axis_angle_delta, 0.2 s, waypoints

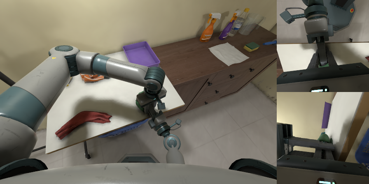R 466 -30 863, 89 47 0, 0 0 -100, 9. L 412 -59 845, 0 0 -100, -46 89 0, 28. Base. Head 0 56. Camera 124 0 1446, 56 0 -83, 0 -100 0

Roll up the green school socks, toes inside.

right position: -0.8 -0.4 0.0; rotation: -0.10 0.40 0.91 0.5; gripper: 1.0
left position: 0.2 0.2 0.0; rotation: -0.56 -0.81 0.18 0.2
base: 0.0 0.0 -0.1
head: 0.8 -0.3
